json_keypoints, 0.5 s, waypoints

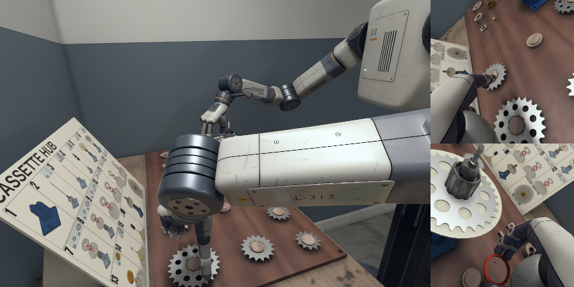R 599 -84 935, 1 1 -100, 61 79 1, 38, tips 15 19 124, 24 71 125, 7 72 125, -10 41 62, -21 40 57. L 576 381 898, -1 1 -100, -46 89 1, 96, tips 15 12 123, 24 -127 113, 4 -130 119, -10 -40 66, -22 -39 59. Base. Camera 488 693 1210, 13 -93 -34, -99 -13 -5
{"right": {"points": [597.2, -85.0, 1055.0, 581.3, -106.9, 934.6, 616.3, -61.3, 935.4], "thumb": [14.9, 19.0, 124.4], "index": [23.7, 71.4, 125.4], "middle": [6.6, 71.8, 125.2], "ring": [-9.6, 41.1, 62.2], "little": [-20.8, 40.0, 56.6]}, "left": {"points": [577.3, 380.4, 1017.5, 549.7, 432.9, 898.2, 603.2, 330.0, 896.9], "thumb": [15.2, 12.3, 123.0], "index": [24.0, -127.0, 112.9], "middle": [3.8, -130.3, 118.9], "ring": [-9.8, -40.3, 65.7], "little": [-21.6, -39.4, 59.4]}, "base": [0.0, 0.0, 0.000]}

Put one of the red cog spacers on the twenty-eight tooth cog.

{"right": {"points": [577.2, -51.6, 1166.0, 563.7, -65.7, 1045.7, 593.3, -34.9, 1046.3], "thumb": [15.1, 23.6, 123.7], "index": [23.3, 68.4, 124.8], "middle": [6.6, 70.1, 124.7], "ring": [-9.7, 41.3, 62.1], "little": [-20.9, 39.5, 57.0]}, "left": {"points": [577.1, 381.2, 1016.4, 549.5, 434.2, 897.3, 602.9, 331.2, 895.6], "thumb": [15.2, 12.3, 123.1], "index": [23.8, -125.9, 113.4], "middle": [3.7, -130.1, 119.0], "ring": [-9.9, -40.3, 65.3], "little": [-21.4, -39.4, 58.9]}, "base": [0.0, -0.1, 0.000]}
